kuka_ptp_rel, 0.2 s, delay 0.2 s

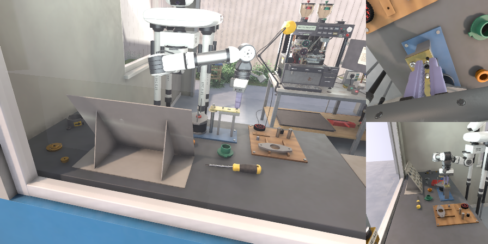R joints 3 99 -77 101 -78 101 -161, 568 370 171, 0 0 -100, 99 -16 0, 9. Torso joints 625. Base. Camera 1536 324 517, -89 -18 -43, -22 97 4

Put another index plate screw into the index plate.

PTP_REL {A1 0.05, A2 -0.33, A3 -0.36, A4 0.25, A5 -0.37, A6 -0.32, A7 0.08}
GRIP(0.4)
